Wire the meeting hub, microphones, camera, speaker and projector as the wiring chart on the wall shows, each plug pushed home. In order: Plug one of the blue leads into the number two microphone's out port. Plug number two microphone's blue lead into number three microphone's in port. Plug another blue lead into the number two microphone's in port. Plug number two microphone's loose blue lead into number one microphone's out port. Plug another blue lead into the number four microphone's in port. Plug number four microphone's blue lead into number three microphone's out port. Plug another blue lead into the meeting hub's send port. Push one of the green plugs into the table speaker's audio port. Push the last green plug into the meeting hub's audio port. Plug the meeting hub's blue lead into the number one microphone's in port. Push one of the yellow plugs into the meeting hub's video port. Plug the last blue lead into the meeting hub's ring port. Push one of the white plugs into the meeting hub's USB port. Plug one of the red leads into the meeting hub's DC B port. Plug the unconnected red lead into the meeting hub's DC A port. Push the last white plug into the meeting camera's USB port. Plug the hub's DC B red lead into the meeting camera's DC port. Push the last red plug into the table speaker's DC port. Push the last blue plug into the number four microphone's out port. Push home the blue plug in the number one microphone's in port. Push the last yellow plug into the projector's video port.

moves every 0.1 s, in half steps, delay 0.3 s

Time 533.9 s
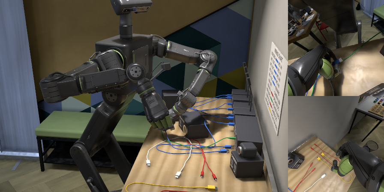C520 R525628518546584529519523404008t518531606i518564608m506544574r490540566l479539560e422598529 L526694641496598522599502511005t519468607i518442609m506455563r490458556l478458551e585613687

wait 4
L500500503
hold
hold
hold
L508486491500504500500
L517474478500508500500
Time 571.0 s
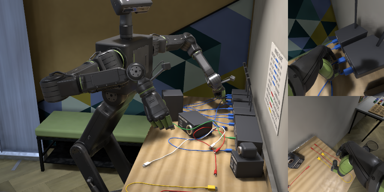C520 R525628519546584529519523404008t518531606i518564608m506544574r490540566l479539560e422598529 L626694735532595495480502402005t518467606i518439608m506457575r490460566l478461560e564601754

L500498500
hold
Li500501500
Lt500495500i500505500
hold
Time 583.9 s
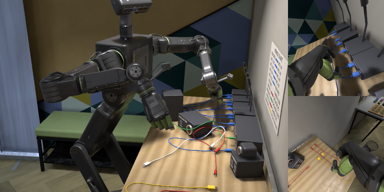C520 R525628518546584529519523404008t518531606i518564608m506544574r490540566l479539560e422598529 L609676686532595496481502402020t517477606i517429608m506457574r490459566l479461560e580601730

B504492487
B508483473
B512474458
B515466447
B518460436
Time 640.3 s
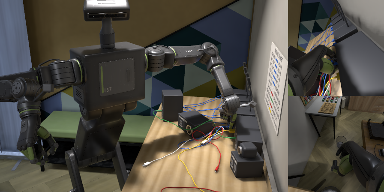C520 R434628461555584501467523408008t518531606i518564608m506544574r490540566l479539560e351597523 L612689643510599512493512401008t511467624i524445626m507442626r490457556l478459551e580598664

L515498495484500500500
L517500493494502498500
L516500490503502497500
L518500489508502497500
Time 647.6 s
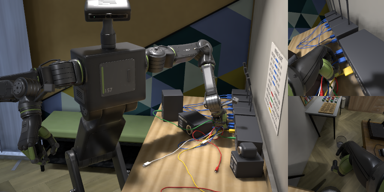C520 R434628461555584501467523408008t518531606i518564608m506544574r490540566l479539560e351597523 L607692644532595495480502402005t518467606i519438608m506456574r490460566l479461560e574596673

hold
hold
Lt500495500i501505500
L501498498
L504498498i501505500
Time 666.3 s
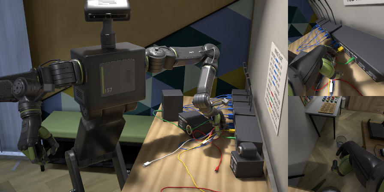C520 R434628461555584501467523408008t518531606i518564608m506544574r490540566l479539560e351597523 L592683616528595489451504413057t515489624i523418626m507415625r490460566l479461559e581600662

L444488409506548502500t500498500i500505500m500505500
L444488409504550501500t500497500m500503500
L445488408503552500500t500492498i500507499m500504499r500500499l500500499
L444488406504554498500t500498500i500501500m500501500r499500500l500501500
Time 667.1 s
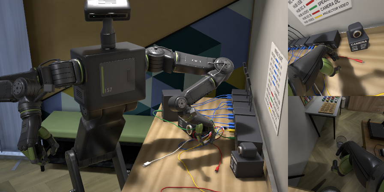C520 R434628461555584501467523408008t518531606i518564608m506544574r490540566l479539560e351597523 L567678576514597480405508469025t515473624i523433625m507432625r490460566l478461559e590608624

L446488413504556498500
L446488413503556497500
L447488414501554498500
L447488414501556498500
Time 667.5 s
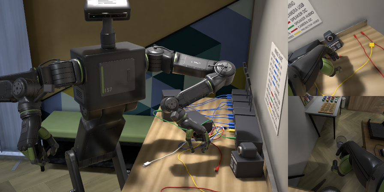C520 R434628461555584501467523408008t518531606i518564608m506544574r490540566l479539560e351597523 L555676555507598480401509511028t515475625i523432626m507431625r490460566l478461560e588607604

L447488414501556496500
L447488414501556496500
L447488414500556497500
L452488421500552497500
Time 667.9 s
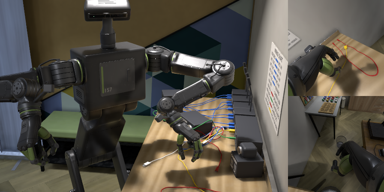C520 R434628461555584501467523408008t518531606i518564608m506544574r490540566l479539560e351597524 L541674534501598480417511554028t515475625i523432626m507431625r490460566l478461560e583601589

L457490431500546497500e483476467
L468492448498536499500e484480476
L479494469500522500500
L491496487499510502500
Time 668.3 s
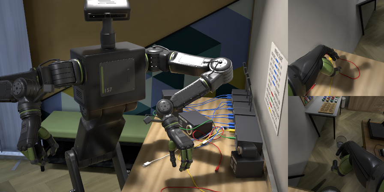C520 R434628461555584501467523408008t518531606i518564608m506544574r490540566l479539560e351597524 L531672519497598482441513579028t515475625i523432626m507431625r490460566l478461560e580597582

L500496497499504502500
hold
L502498504
hold
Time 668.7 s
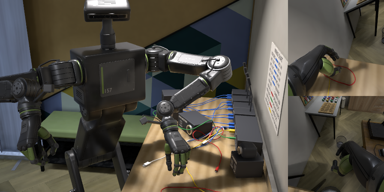C520 R434628461555584501467523408008t518531606i518564608m506544574r490540566l479539560e351597523 L527671512494598482453513587028t515475625i523432626m507431625r490460566l478461560e578594579

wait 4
L502498504
hold
L502498504
hold
hold
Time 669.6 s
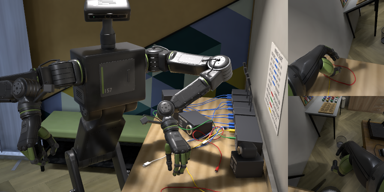C520 R434628461555584501467523408008t518531606i518564608m506544574r490540566l479539560e351597523 L527671512494598483453513587028t515475625i523432626m507431625r490460566l478461560e578594579

L500498503 B500501501
B497505507
B493513520
B487523535
B481532549
B476540560
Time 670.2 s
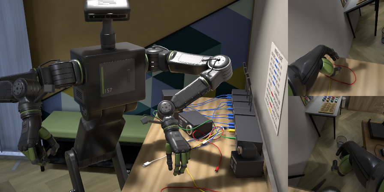C520 R435629461555584502468523408008t518531606i518564608m506544574r490540566l479539560e352597523 L528671513494598483453513587028t515475625i523432626m507431625r490460566l478461560e579594581

B474545567
B472547571
B471548573
B471546572
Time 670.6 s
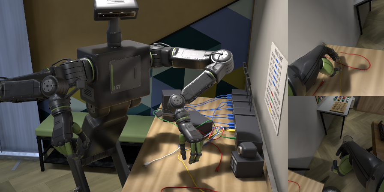C520 R462628472554584509481523405008t518531606i518564608m506544574r490540566l479539560e371597523 L546671537497598482441513580028t515475625i523432626m507431625r490460566l478461560e587594611

B473543568
B476539561
B481533550
B487524536
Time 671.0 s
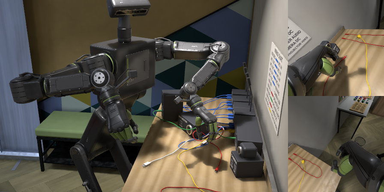C520 R499628498551584520501523403008t518531606i518564608m506544574r490540566l479539560e399597527 L568671579500598481425513565028t515475625i523432626m507431625r490460566l478461560e592594659

B492515522
B497506509
hold
hold
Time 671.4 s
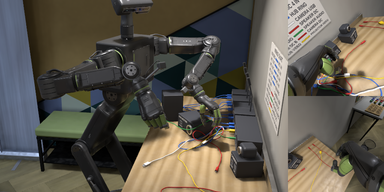C520 R522628521547584527516522404008t518531606i518564608m506544574r490540566l479539560e419597534 L578671612503598481416513553028t515475625i523432626m507431625r490460566l478461560e589594693

hold
hold
hold
hold
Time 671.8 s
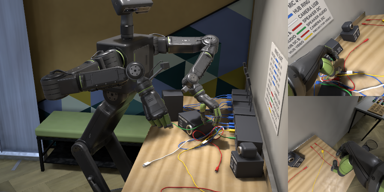C520 R524629521547584529517523404008t518531606i518564608m506544574r490540566l479539560e421597534 L578671613504598482415513552028t515475625i523432626m507431625r490460566l478461560e589594697

hold
hold
R499498502 L499508502500508500500
L499520504502518501500
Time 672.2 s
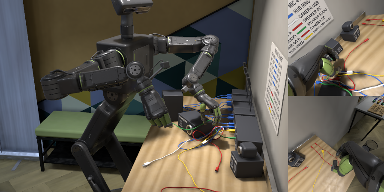C520 R524628522547584528518523404008t518531606i518564608m506544574r490540566l479539560e421597534 L579671614504598482415513552028t515475625i523432626m507431625r490460566l478461560e589594697

L498538506502530504500
L499548504505536507500e500522524
L508550507509532508500e500524518
L515546507513522506500e499522504
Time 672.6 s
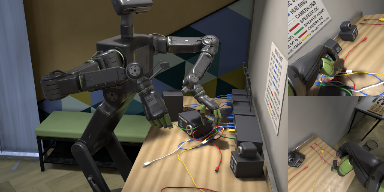C520 R524628522547584529518523404008t518531606i518564608m506544574r490540566l479539560e421597534 L578673614502598482419512557028t515475625i523432626m507431625r490460566l478461560e589595698

L510538506510512504500e498524499
L503526503504504501500e498524499
L499514504e499518502
hold
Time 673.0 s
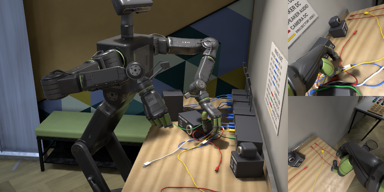C520 R524628522547584528518523404008t518531606i518564608m506544574r490540566l479539560e421597534 L580684615494599490433504574028t515475625i523432626m507431625r490460566l478461560e589599702

hold
hold
hold
L487504494500502500500
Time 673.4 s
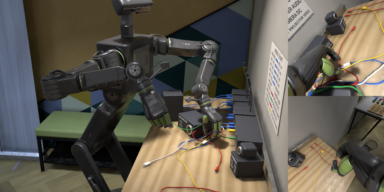C520 R524628522547584528518523404008t518531606i518564608m506544574r490540566l479539560e421597534 L580688615493599492435502576028t515475625i523432626m507431625r490460566l478461560e588603702

L472512486500504500500
L471518485500504500500
L478522486500504500500
L492518485
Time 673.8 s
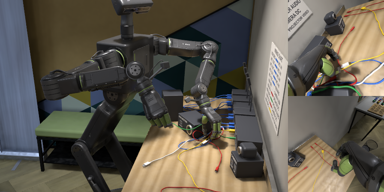C520 R524628522547584528518523404008t518531606i518564608m506544574r490540566l479539560e421597534 L578689614493599492435502576028t515475625i523432626m507431625r490460566l478461560e588603701

L507512485
L513506485500496500500
L515506486
L513508485498494499500
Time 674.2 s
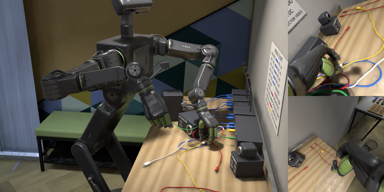C520 R524628522547584528518523404008t518531606i518564608m506544574r490540566l479539560e421597534 L575693610493599492437502578028t515475625i523432626m507431625r490460566l478461560e588607696

L513510488498492499500
L515506489500492500500
L515502489500492500500
L512494495500492500500
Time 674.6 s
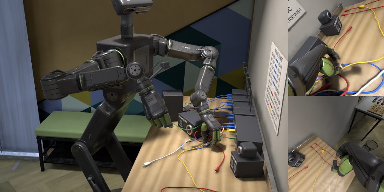C520 R524628522547584528518523404008t518531606i518564608m506544574r490540566l479539560e421597534 L578695607494599492434502575029t515476625i523432626m507431625r490460566l478461560e587609693

L509486505500492500500
L510476516498494499500t500497499
L510468528498496499500t500499500
L514470530
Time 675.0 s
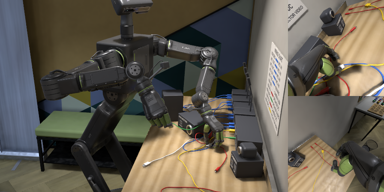C520 R524628522547584528518523404008t518531606i518564608m506544574r490540566l479539560e421597534 L581695605493599492430501571030t515476625i523432626m507431625r490460566l478461560e587610690

L513478527
L507488517
L502494507
hold
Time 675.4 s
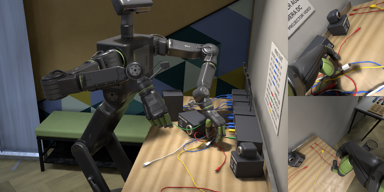C520 R524628522547584528518523404008t518531606i518564608m506544574r490540566l479539560e421597534 L584690610494599491428502569029t515475625i523432626m507431625r490460566l478461560e588606696

hold
hold
hold
L490508499500498500500t500495499i500503499m500502499l501500499
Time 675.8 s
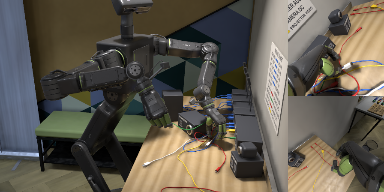C520 R524628522547584528518523404008t518531606i518564608m506544574r490540566l479539560e421597534 L584689611494599491428502569029t515475625i523432626m507431625r490460566l478461560e588605698

L480518496500496500500t501485496i499508498m499507498r500500498l501500498
L471526494500494500500t500493498i500504499m500503499r499500500l500500499
L468532494500494500500t501485495i499507498m500507497r500500498l500500498
L477532496t499508502i501496501m500498501r500500501l500500501
L486530498499498502500t499510503m500497502
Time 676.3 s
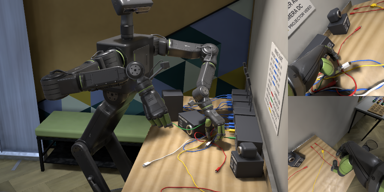C520 R524628522547584528518523404008t518531606i518564608m506544574r490540566l479539560e421597534 L582691610494599491427502568021t516470624i523435625m506434624r490460566l479461559e588607696

L493526502t499513504
L497520503
L498520506
Lt501505501m500497501
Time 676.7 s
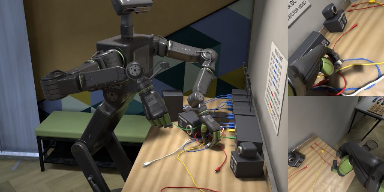C520 R524628522547584528518523404008t518531606i518564608m506544574r490540566l479539560e421597534 L578698609494599491425501566018t515469623i523435625m506435624r490460565l479461559e586613693

hold
Lt501506501m500496502
L498520506
Lt501506502
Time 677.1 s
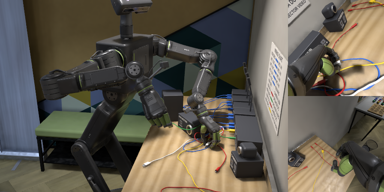C520 R524628522547584528518523404008t518531606i518564608m506544574r490540566l479539560e421597534 L577698609494599491425502566021t514470624i524434625m506436624r490460566l479461559e586614693

Lt501501501i500504500m500501502
Lt501499501m500502501
Lt501497501i500504500m500503501
Li500504500m500504500
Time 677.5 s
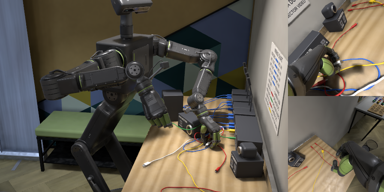C520 R524628522547584528518523404008t518531606i518564608m506544574r490540566l479539560e421597534 L578698609494599491425502566021t514471624i524434625m506436624r490460566l479461559e586614693

Lt501496500i500504500
Lt501495500i500504500m500504500
Lt501495500i500505500m500503501
Li500505500m500503501
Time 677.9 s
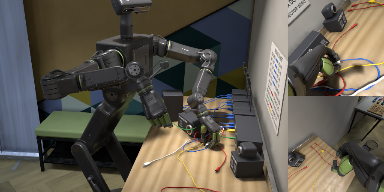C520 R524628522547584528518523404008t518531606i518564608m506544574r490540566l479539560e421597534 L577698609494599491425502566016t514470624i524439625m506440625r490460566l479461559e586614693

Lt501494500i500505500m500504501
Lt501498499i500505500m500504500
Li499500500m500505500
Lt501497499m500505500
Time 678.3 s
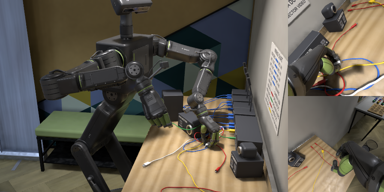C520 R524628522547584528518523404008t518531606i518564608m506544574r490540566l479539560e421597534 L577698609494599491425501566011t514469625i524444626m506443625r490460566l479461559e586614693

hold
Lt501497500i500499500m500504501
Lm500505500
hold
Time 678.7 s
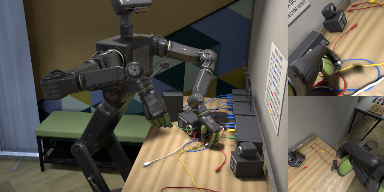C520 R524628522547584528518523404008t518531606i518564608m506544574r490540566l479539560e421597534 L578698608494599491425502566010t514471625i523445626m506447625r490460566l479461559e586614693

Lm500505500
Lt501490498i500503499m500502499
Lt502482495i499507498m499505497r500500498l500500498
Lt503474492i498510496m499509495r500500497
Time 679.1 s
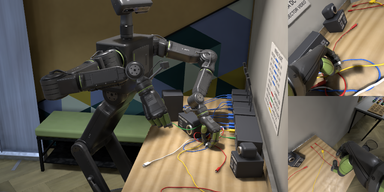C520 R524628522547584528518523404008t518531606i518564608m506544574r490540566l479539560e421597534 L578698608495599491425502566011t514472625i523445626m506449625r490460566l479461559e586614693

Lt503475492l501500497
Lr500500497
Lr500500497l501499498
Ll501500498
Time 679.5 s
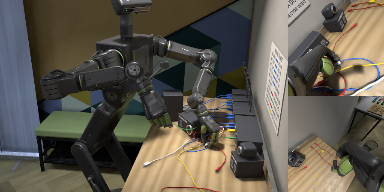C520 R524628522547584528518523404008t518531606i518564608m506544574r490540566l479539560e421597534 L578698608494599491425502566006t514470625i523448625m507449625r490460564l479461558e586614693

Lr500500497l500500498
hold
L498522506500500500500r500499497l500500498
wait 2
Lr499499498l500499499
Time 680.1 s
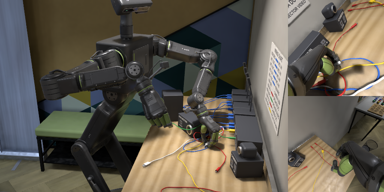C520 R524628522547584528518523404008t518531606i518564608m506544574r490540566l479539560e421597534 L578698609494599491425502566006t515470625i523448624m507449625r491460559l479461554e586614693

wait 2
L497510503500498500500r500498499l500499499
L498498499
L502496483500494500500
L505496464499488502500
L504500461499486502500
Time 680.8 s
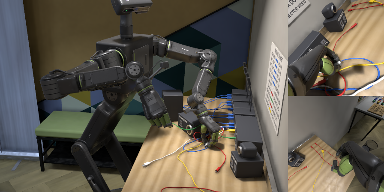C520 R524628522547584528518523404008t518531606i518564608m506544574r490540566l479539560e421597534 L578698609495599491425502566006t515469625i523448625m508449625r490458556l478459552e586614692

L503504466498488499500
L501512480
L498518493
L497520497
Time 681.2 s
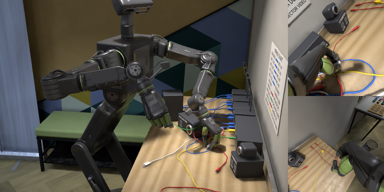C520 R524628522547584528518523404008t518531606i518564608m506544574r490540566l479539560e421597534 L579698603494599491420501560006t515469625i523447625m508449625r490457556l478459551e585615687

hold
hold
L508520491499498502500e495508488
L517520486499496502500
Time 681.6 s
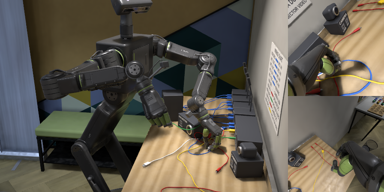C520 R524628523547584528518522404008t518531606i518564608m506544574r490540566l479539560e421597534 L579698600496599490418502557006t514470625i523448624m507449625r490457556l478459551e584616684

L519520487
L511520494500500497500
L496518507500506497500
L482518521498510499500
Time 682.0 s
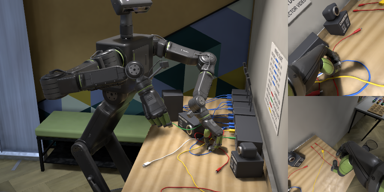C520 R524628523547584528518522404008t518531606i518564608m506544574r490540566l479539560e421597534 L581698598495599490417501556006t513471625i523449624m507450624r490457556l478459551e584615682

L472518526500512500500
L468518528502510501500
L475518523502506501500
hold
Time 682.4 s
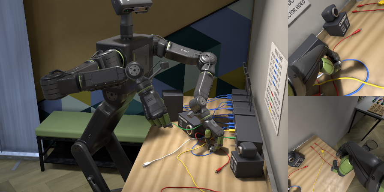C520 R524628522547584528518523404008t518531606i518564608m506544574r490540566l479539560e421597534 L581698598495599490419502559006t515469625i523448625m508448625r490457556l478459551e584615683

hold
hold
hold
L484512521500504503500
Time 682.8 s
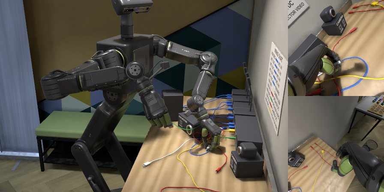C520 R524628522547584528518523404008t518531606i518564608m506544574r490540566l479539560e421597534 L578698600496599490422503563006t515468625i523447625m508447625r490457556l478459551e585615685

L479504527500508503500
L486488525
L497470516502502501500
L507460504500498500500
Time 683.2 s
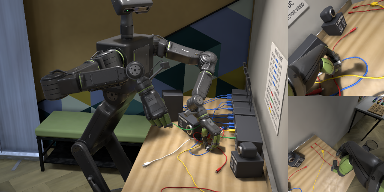C520 R524628522547584528518523404008t518531606i518564608m506544574r490540566l479539560e421597534 L577698601495599490423503564006t515468625i523447625m508447625r490457556l478459551e585615686

L515464492500494500500
L521484481502488501500t502480493i499508497
L526498473500484500500t502483495i499506498m498509496
L524506473500486500500
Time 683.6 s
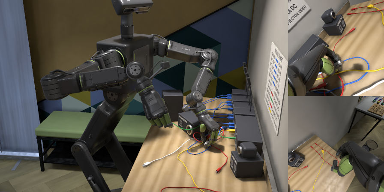C520 R524628522547584528518523404008t518531606i518564608m506544574r490540566l479539560e421597534 L576693604495599491424502565006t515468625i523447625m508448626r490457556l478459551e586611689

L520504480500488500500
L511500491
hold
L499498502498500499500
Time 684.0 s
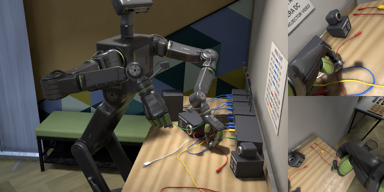C520 R524628522547584528518523404008t518531606i518564608m506544574r490540566l479539560e421597534 L581692599495599491418501557006t515468625i524447625m508448626r490457556l478459551e585611684

hold
hold
L493510502500502500500
L489520501500504500500
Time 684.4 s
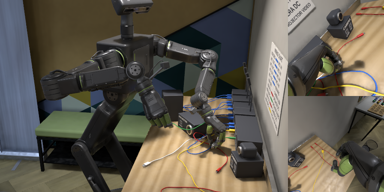C520 R524628522547584528518523404008t518531606i518564608m506544574r490540566l479539560e421597534 L583692597495599490416501555006t515469625i524447625m507448626r490457556l478459551e585611682

L487528499500504500500
L490526499500504500500
L493524502
L495520503i498507498m498507497
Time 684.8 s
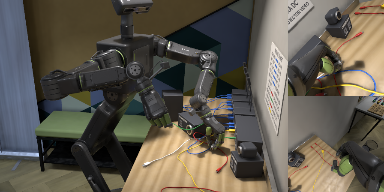C520 R524628522547584528518523404008t518531606i518564608m506544574r490540566l479539560e421597534 L581695597495599491417501556006t515469625i524447625m507448626r490457556l478459551e584613682

L495520506t501480494i498508497
Lt502478493m498509496
Lt503476492i498509496m499511495
hold
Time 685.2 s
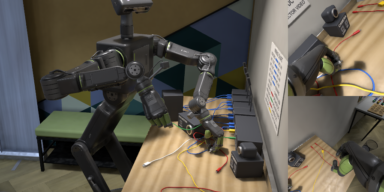C520 R524628522547584528518523404008t518531606i518564608m506544574r490540566l479539560e421597534 L581698596496599490418502557006t515469625i523447625m507449625r490457556l478459551e584615681

L496520507
hold
hold
hold
